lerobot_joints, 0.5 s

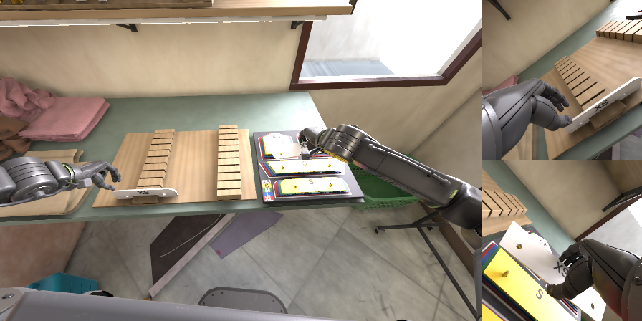R joints 57 51 -67 112 30 -61 51, 569 -173 123, 22 -2 -97, 95 23 21, 45, tips 13 10 104, 18 68 105, 3 68 105, -10 68 102, -23 64 92. L joints 32 103 -62 124 -126 27 -122, 399 406 102, 2 -16 -99, -99 -12 0, 14, tips 12 -26 105, 20 -53 105, 6 -53 105, -8 -34 55, -18 -33 50. Torso joints 717. Base. Head 4 51. Camera 128 7 582, 63 5 -78, 8 -100 0
{"right_j1.pos": 56.5, "right_j2.pos": 51.1, "right_j3.pos": -67.4, "right_j4.pos": 112.0, "right_j5.pos": 30.2, "right_j6.pos": -61.3, "right_j7.pos": 51.3, "right_grip.pos": 56, "right_thumb_x.pos": 12.6, "right_thumb_y.pos": 9.9, "right_thumb_z.pos": 104.3, "right_index_x.pos": 17.8, "right_index_y.pos": 68.1, "right_index_z.pos": 104.9, "right_middle_x.pos": 3.0, "right_middle_y.pos": 67.8, "right_middle_z.pos": 105.1, "right_ring_x.pos": -10.2, "right_ring_y.pos": 67.8, "right_ring_z.pos": 101.9, "right_little_x.pos": -23.3, "right_little_y.pos": 64.1, "right_little_z.pos": 91.7, "left_j1.pos": 32.2, "left_j2.pos": 103.4, "left_j3.pos": -61.7, "left_j4.pos": 123.7, "left_j5.pos": -125.6, "left_j6.pos": 26.7, "left_j7.pos": -122.3, "left_grip.pos": 18, "left_thumb_x.pos": 12.4, "left_thumb_y.pos": -25.8, "left_thumb_z.pos": 104.9, "left_index_x.pos": 20.1, "left_index_y.pos": -52.6, "left_index_z.pos": 105.4, "left_middle_x.pos": 5.9, "left_middle_y.pos": -53.1, "left_middle_z.pos": 105.1, "left_ring_x.pos": -8.2, "left_ring_y.pos": -33.9, "left_ring_z.pos": 55.3, "left_little_x.pos": -17.6, "left_little_y.pos": -33.1, "left_little_z.pos": 49.7, "t1.pos": 717.4, "forward.pos": 0.0, "left.pos": 0.0, "turn_left.pos": 0.0, "pan.pos": 4.4, "tilt.pos": 51.0}

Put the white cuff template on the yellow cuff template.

{"right_j1.pos": 56.3, "right_j2.pos": 50.8, "right_j3.pos": -69.3, "right_j4.pos": 103.0, "right_j5.pos": 44.0, "right_j6.pos": -58.3, "right_j7.pos": 47.0, "right_grip.pos": 38, "right_thumb_x.pos": 13.1, "right_thumb_y.pos": 24.8, "right_thumb_z.pos": 102.5, "right_index_x.pos": 17.7, "right_index_y.pos": 61.5, "right_index_z.pos": 104.3, "right_middle_x.pos": 3.1, "right_middle_y.pos": 62.3, "right_middle_z.pos": 104.2, "right_ring_x.pos": -9.9, "right_ring_y.pos": 65.8, "right_ring_z.pos": 101.7, "right_little_x.pos": -23.3, "right_little_y.pos": 63.9, "right_little_z.pos": 91.8, "left_j1.pos": 32.4, "left_j2.pos": 102.9, "left_j3.pos": -62.7, "left_j4.pos": 123.7, "left_j5.pos": -128.4, "left_j6.pos": 26.9, "left_j7.pos": -120.1, "left_grip.pos": 18, "left_thumb_x.pos": 12.6, "left_thumb_y.pos": -25.4, "left_thumb_z.pos": 104.9, "left_index_x.pos": 19.9, "left_index_y.pos": -52.2, "left_index_z.pos": 105.4, "left_middle_x.pos": 5.9, "left_middle_y.pos": -53.7, "left_middle_z.pos": 105.0, "left_ring_x.pos": -8.2, "left_ring_y.pos": -33.9, "left_ring_z.pos": 55.2, "left_little_x.pos": -17.4, "left_little_y.pos": -33.1, "left_little_z.pos": 49.8, "t1.pos": 717.3, "forward.pos": 0.0, "left.pos": -0.1, "turn_left.pos": 0.0, "pan.pos": 4.5, "tilt.pos": 51.0}
